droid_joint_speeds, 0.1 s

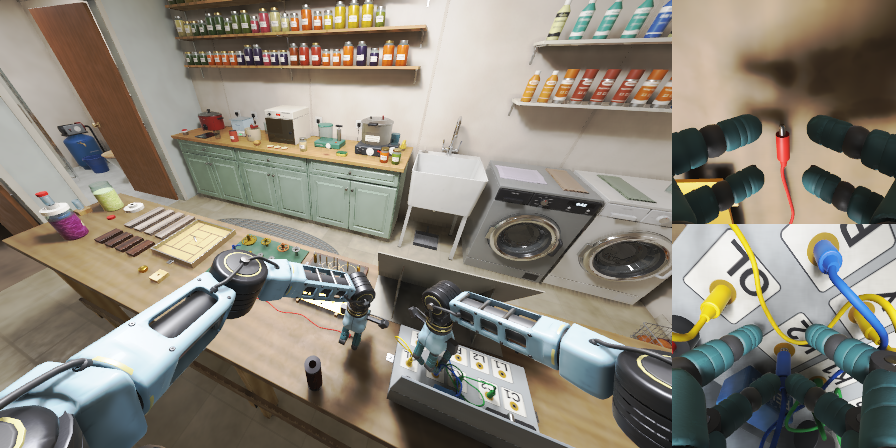R joints 74 21 -107 69 -94 76 -86, 479 -140 70, -17 -14 -98, 73 -68 -3, 27, tips 19 -22 131, 19 22 131, -19 8 127, -19 -10 127. L joints 74 14 -113 64 -94 59 -133, 508 83 35, 0 0 -100, -99 12 0, 24, tips 19 20 109, 19 -20 109, -19 -20 109, -19 20 109. Torso joints 873. Base. Camera 138 27 729, 77 25 -59, 30 -95 0

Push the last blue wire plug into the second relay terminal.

[-0.06, -0.06, -0.01, -0.12, 0.00, -0.04, -0.06, 0.76, 0.000, 0.000, 0.000, 0.000, 0.000, 0.000, 0.000, 0.000, 0.000, 0.000, 0.000, 0.000, -0.01, -0.02, 0.01, -0.04, 0.01, 0.01, -0.02, 0.79, 0.000, 0.000, 0.000, 0.000, 0.000, 0.000, 0.000, 0.000, 0.000, 0.000, 0.000, 0.000, 0.000, 0.000, 0.000, 0.00]
